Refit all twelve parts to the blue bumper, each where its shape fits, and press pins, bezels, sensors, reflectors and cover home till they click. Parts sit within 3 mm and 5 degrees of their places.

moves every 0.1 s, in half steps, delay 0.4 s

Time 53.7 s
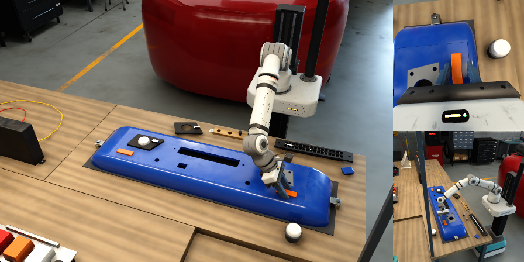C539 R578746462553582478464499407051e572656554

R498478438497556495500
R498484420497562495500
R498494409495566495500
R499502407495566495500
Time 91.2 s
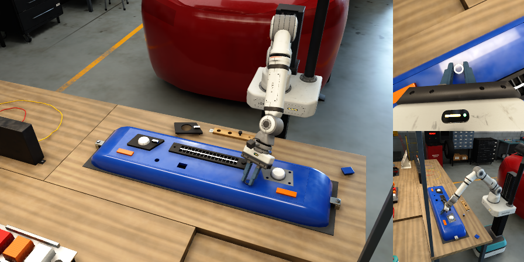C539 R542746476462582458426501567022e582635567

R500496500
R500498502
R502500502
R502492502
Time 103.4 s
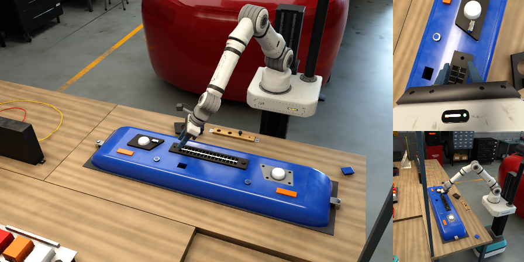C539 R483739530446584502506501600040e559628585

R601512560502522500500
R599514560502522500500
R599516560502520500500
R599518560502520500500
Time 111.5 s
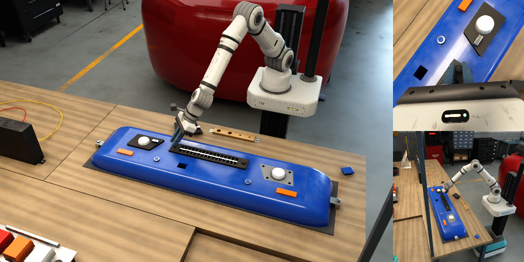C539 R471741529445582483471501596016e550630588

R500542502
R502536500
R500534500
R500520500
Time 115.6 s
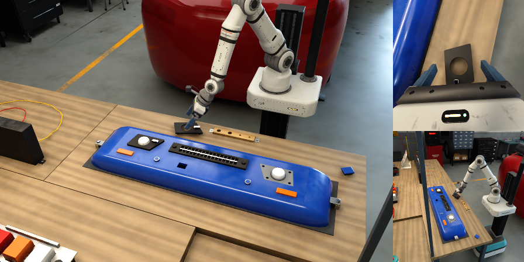C539 R483755585444583502505501600102e548623605

R500510500
hold
hold
hold
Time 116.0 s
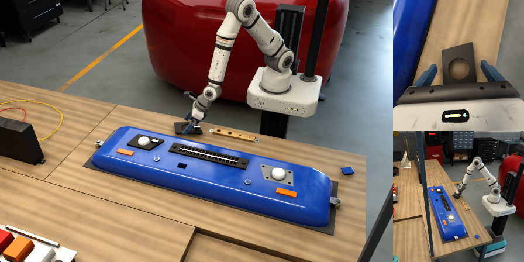C539 R482762584444583502505501600102e543627602

R502500500500498500464
hold
hold
hold
hold
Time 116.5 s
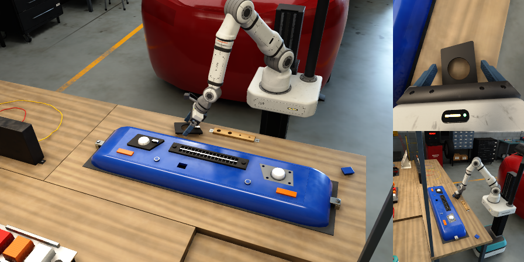C539 R482763584444583502505501600102e543628602

hold
hold
hold
R500492500
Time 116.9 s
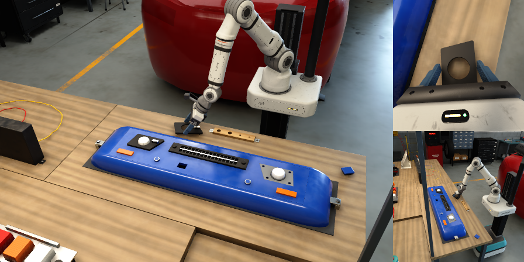C539 R482763584444583502504501600080e543628602

R500478498500496500500
R509458486500484498500
R524438467499466494500
R544430444500448490500
R560432427501436488500
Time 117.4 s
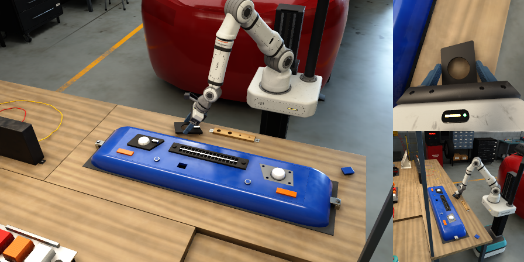C539 R482761584444583501503501600079e544626603

R571444416501430488500
R574452408503426488500
R577460407503424488500
R579466405502424490500
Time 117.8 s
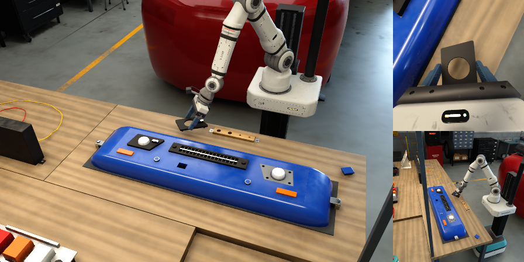C539 R491747572453586482467501594079e555617609

R579470405502424492500
R581472406499424494500
R581476408499424494500
R581480408499424496500
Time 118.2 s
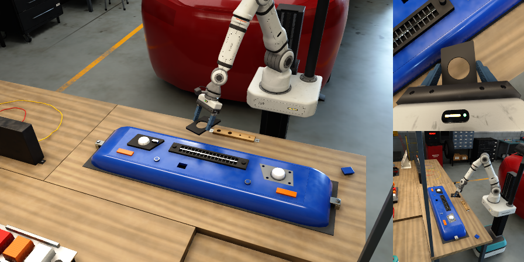C539 R505740557470589467429502570079e564612610

R580484410497424495500
R580486412497426495500
R582490412495426495500
R582492412493426496500
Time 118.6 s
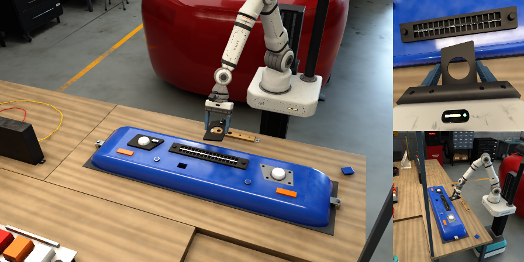C539 R521736538493590457403504525079e567612607

R581496414492424498500
R579498415490426498500
R579500415491426496500
R579504415489426495500
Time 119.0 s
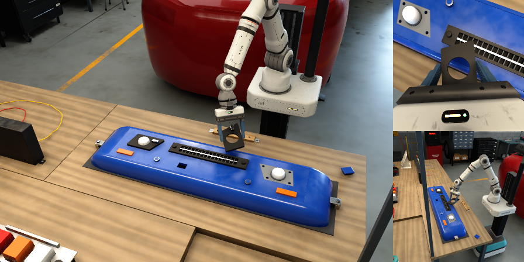C539 R537733521517589458404506474079e568616598

R576510421487428495500
R570514428487434495500
R554514443489448495500
R538512459493464496500
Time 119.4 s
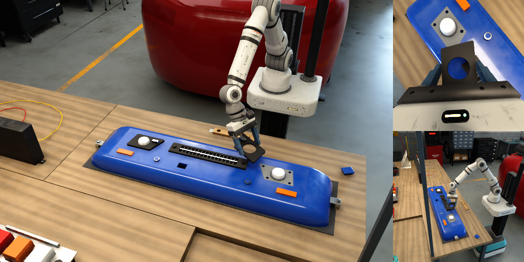C539 R553733504538586467429504430079e567623585

R521508478494480499500
R508502492498492500500
hold
R500500502500500500500
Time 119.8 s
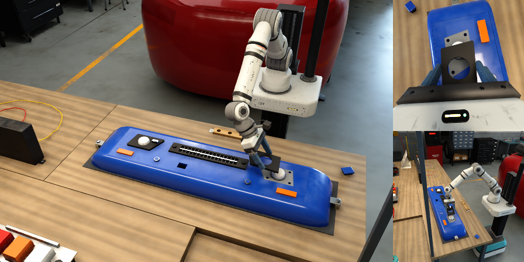C539 R564736492551583478460500408079e568633573

hold
hold
R511500496
R523500491
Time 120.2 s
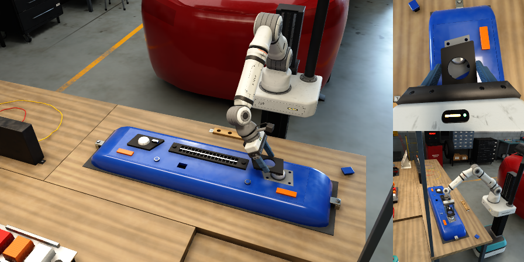C539 R565736491552583479464499407079e568634572

R534502485
R538504484
R536504488
R527502492
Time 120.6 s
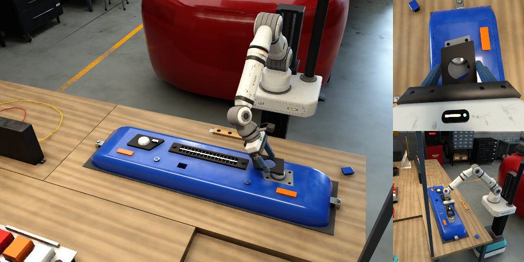C539 R567737490552583479464499407079e569634572

R515506495500498500500
R507514497
R502524498
R502526500
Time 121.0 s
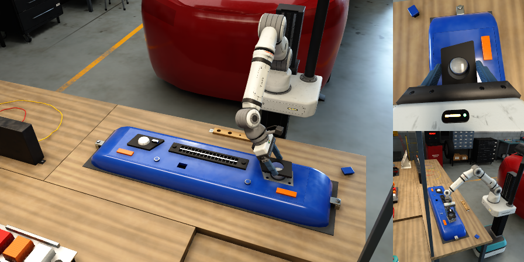C539 R574737488552583479464499407079e572635570

R502526500
R500522500
R498520500
R498518500
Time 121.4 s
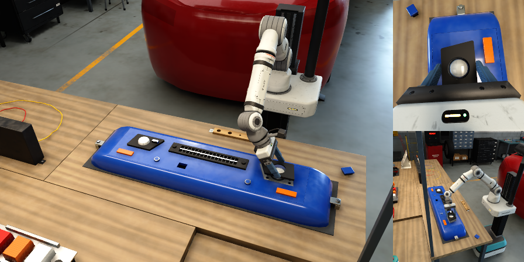C539 R575741487552583479465499407079e572637568

R500512500
hold
hold
R500514502
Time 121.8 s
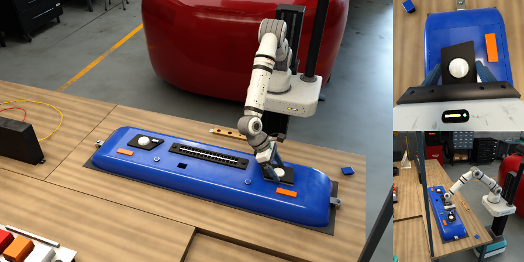C539 R575746487552583479465499407079e571639567

R500526502
R500538502
R500548502
R498548502
R500546500
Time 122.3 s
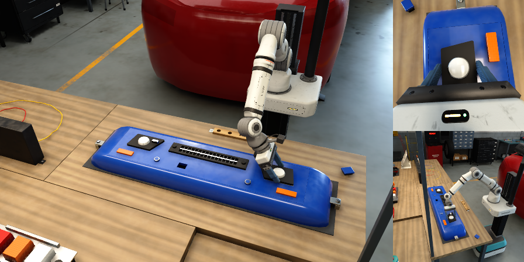C539 R575746487552583479464499407079e571640566

R497504493500500500500
hold
hold
hold
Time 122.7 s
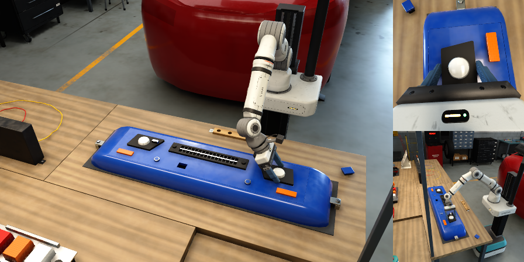C539 R575747487553582479464499407079e570641565

hold
R499500496
R499496496
hold
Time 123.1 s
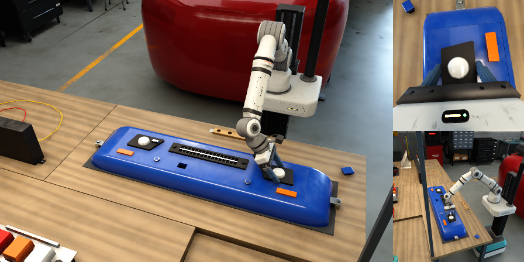C539 R575747487554582479464499407079e571640566

hold
hold
R499518496502500502500
R498534498501502504500
R498546498503502505500
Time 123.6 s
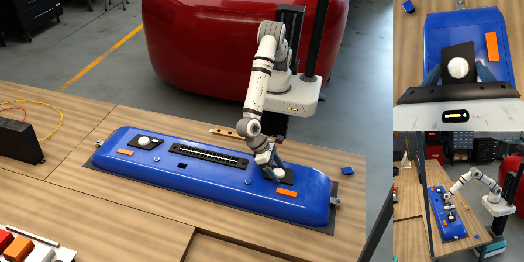C539 R575746487554582479464500407079e571640566

R498556498
R497558495
R498506491502500500500
hold
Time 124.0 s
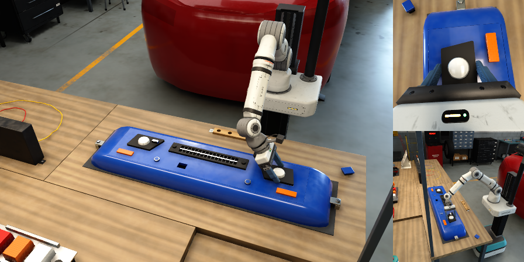C539 R575747487553582479465499406079e570641565

hold
R497506493500500500500
hold
hold
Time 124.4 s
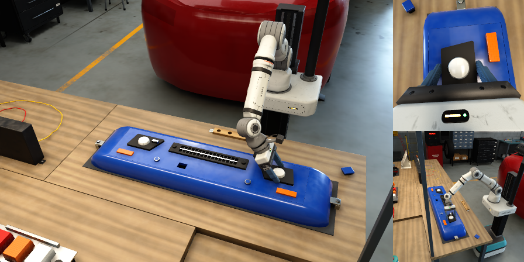C539 R575747487553582479464499407079e571640566

R499506496
R498504498
R500502498
R500502500
R500500500
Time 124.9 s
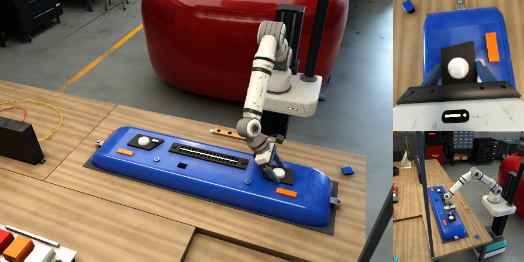C539 R575747487554582479464499407079e571640566

R500496500
R500494500
hold
R500498498
hold
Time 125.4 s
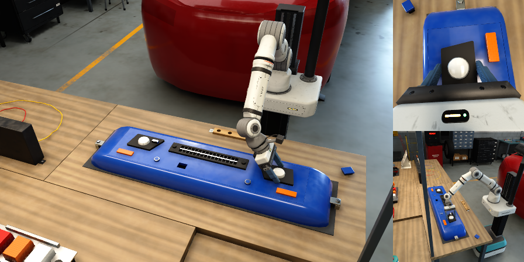C539 R575747487554582479464499407079e571640566

hold
hold
R500502502502500502500
R500506502501500504500
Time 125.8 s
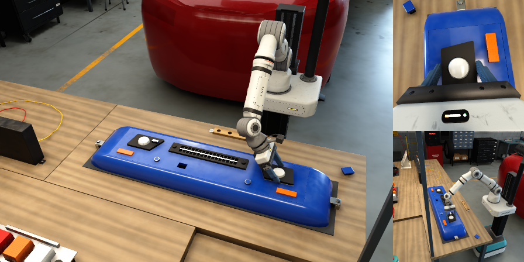C539 R575746487554582479464500407079e571639566

hold
hold
hold
R500504500502500502510
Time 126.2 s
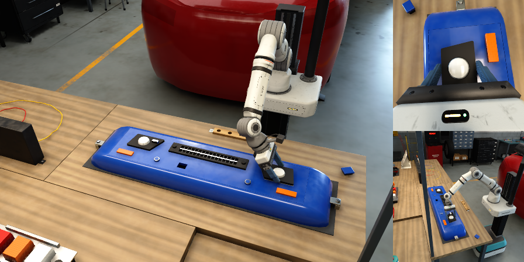C539 R575746487552583480464500407079e571639566

R500504500502500502509
R500502500
hold
hold
R500498500
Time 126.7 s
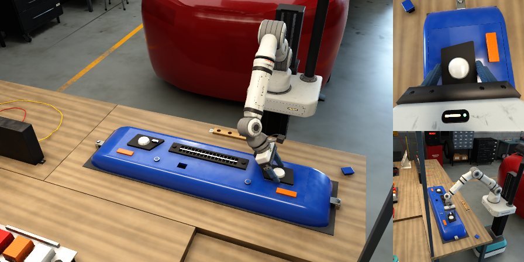C539 R575746487552583480464499407086e571639566

R500496500
hold
hold
hold
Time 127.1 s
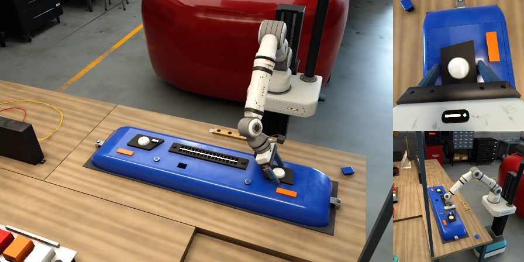C539 R575746487552583480464500407088e571639566

R500500502500500500478
hold
hold
hold
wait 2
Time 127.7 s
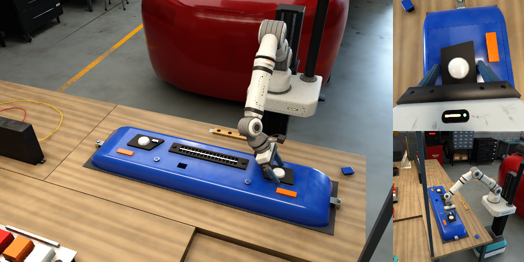C539 R575746487552583480464500407088e571639566

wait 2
R500488500
R500476500
R500462500
R498458502
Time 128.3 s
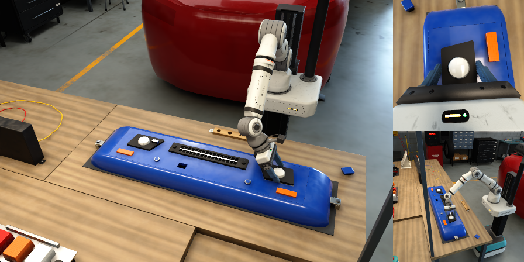C539 R575746487552583480464500407079e571639566

R487464505
R475476511
R464488514
R460494515
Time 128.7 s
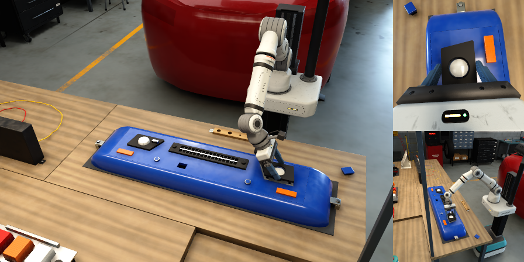C539 R575740487552583480464499407079e572636569

R462498514
R469500511
R484500507
hold
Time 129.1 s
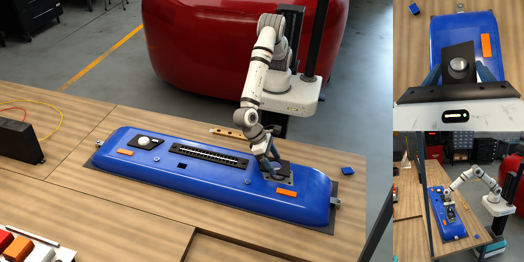C539 R569737490552583480464499407079e570635571

hold
R513500497
R525500491
R538502488
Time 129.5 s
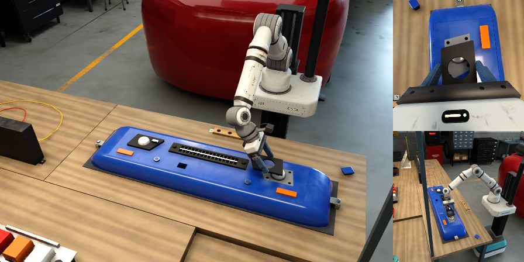C539 R565737491552583480464500407079e567635572

R540504487
R536504488
R527502490
R518506494500500498500
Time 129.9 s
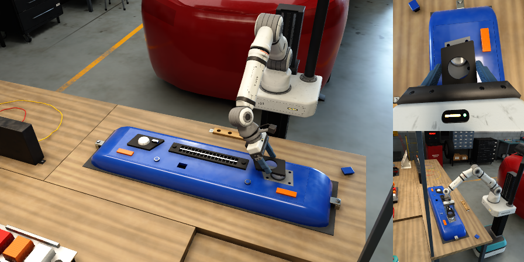C539 R569737489552583480464500407079e569635571

R509512496
R502520498
R500524500
R500526502
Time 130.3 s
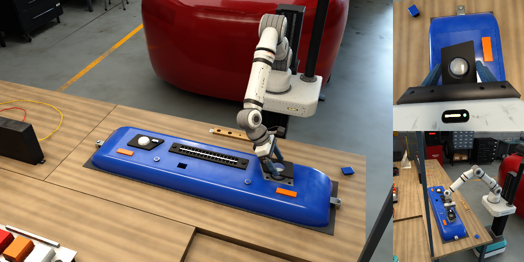C539 R575738487552583480465500407079e572635570

R500524502
R500520500
R500518500
R500512500
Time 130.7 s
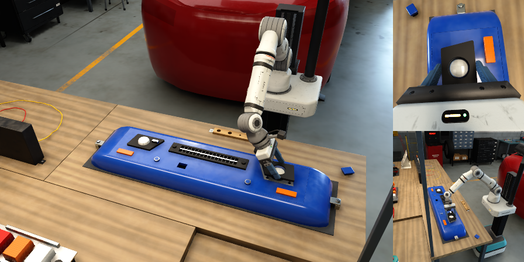C539 R575743487552583480465500407079e572638568

hold
hold
hold
R500516500
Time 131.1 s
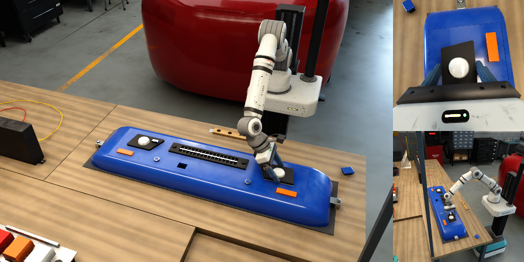C539 R575746487552583480464500407079e571639566

R500530500
R500542500
R500550502
R500552502
R500548500
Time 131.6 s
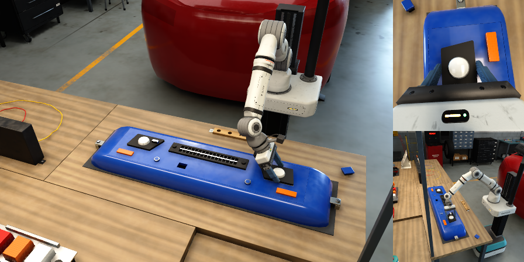C539 R575746487552583479464499407079e571640566

R497504493502500500500
hold
hold
hold
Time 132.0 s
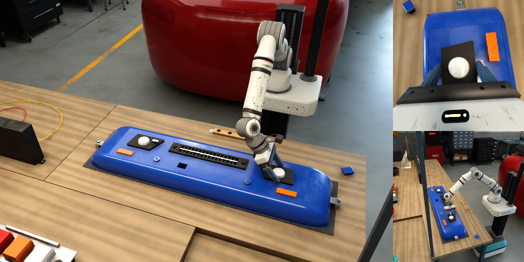C539 R575747487554581478464499407079e570641565

hold
R497502493
R497498493
hold
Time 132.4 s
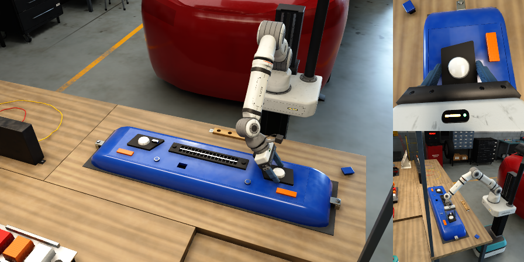C539 R575747487554581479465499407079e570640566

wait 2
R497500493502500500511
R497502493
R497504493
R499502496
R500490500
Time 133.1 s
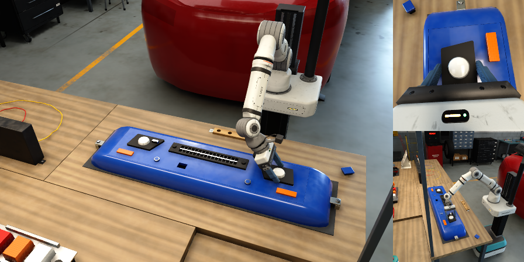C539 R575747487554581479465499407079e570640566

R502478498500502502500
R506464499501510504500
R516458504505522507500
R542468512509538514500
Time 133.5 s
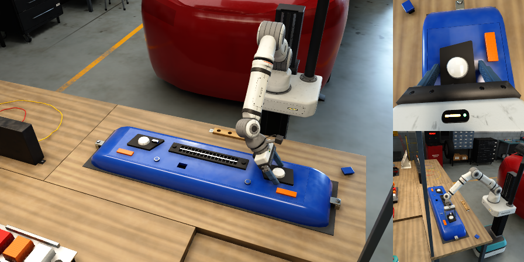C539 R575746486554582479464500407090e570640566

R571482522514552520500
R596496530512558519500
R604504530507556516500
R606512530502552511500
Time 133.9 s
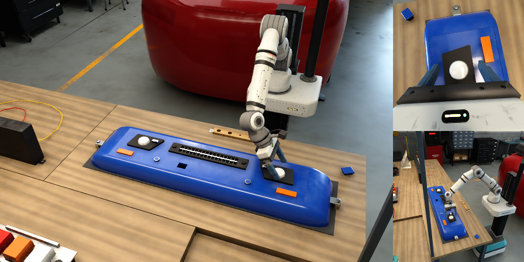C539 R578739487546585474451500413090e576632571

R608514531498546508500
R607518533493542505500
R606522530489538504500
R606524528488536499500
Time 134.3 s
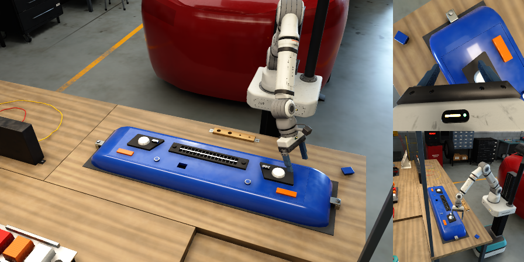C539 R598740492525590465422497437090e592622579

R606526528486532497500
R606526528483530494500
R604528528481526492500
R599528523482524488500
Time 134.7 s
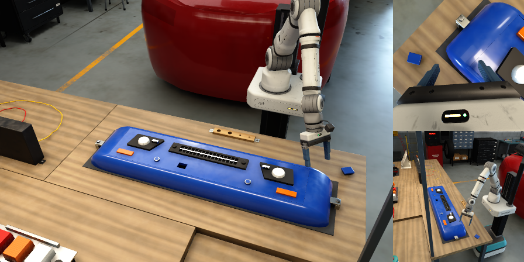C539 R620744498512588454408492461090e606619583

R590530521483520486500
R568526516486514489500
R544520512492508492500
R521510505495504495500
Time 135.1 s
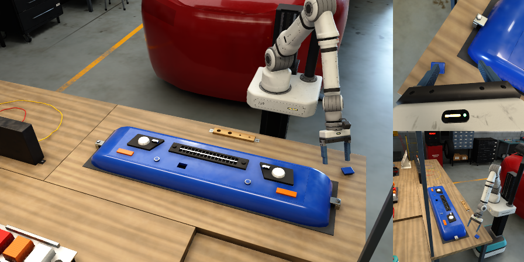C539 R641750504507581442402494480090e621622583

R506504501498502498500
hold
R500498500
hold
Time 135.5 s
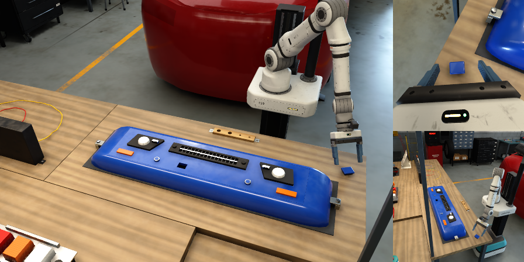C539 R651754506507577436401499488090e629626581

R500502498500500500476
R502510492
R502520490
R505532489500500498500
R502538492
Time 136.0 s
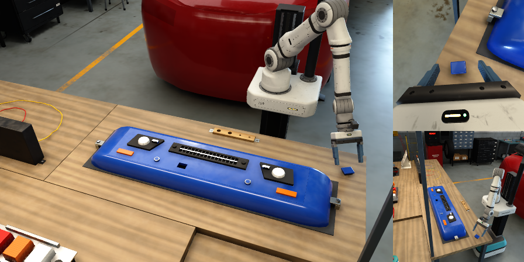C539 R651754506507577436401500488090e629626581

R501532496
R500520500
hold
R500502500
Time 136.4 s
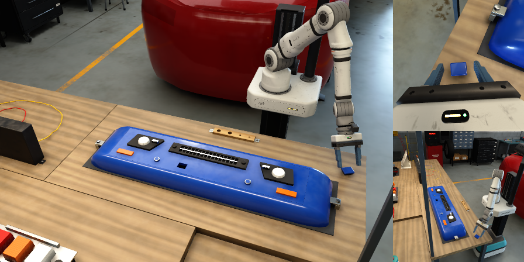C539 R652759504508577436401500488066e631630577

R500500500
hold
R500500500500500500464
hold
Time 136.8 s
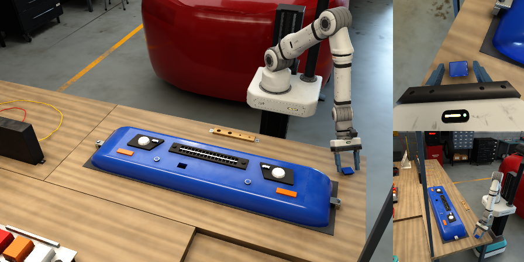C539 R652762504508577436401501488066e632632575

hold
hold
hold
hold
R500498500
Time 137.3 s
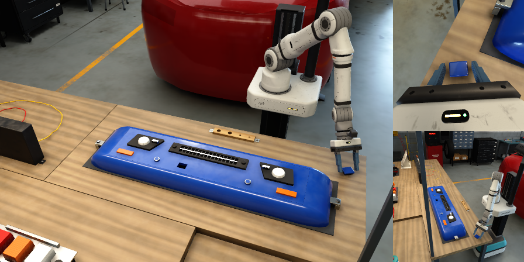C539 R652762504508577436401501488047e632632575

R498488502
R494474501498498502500
R473454500499500504500
R447438500501502504500
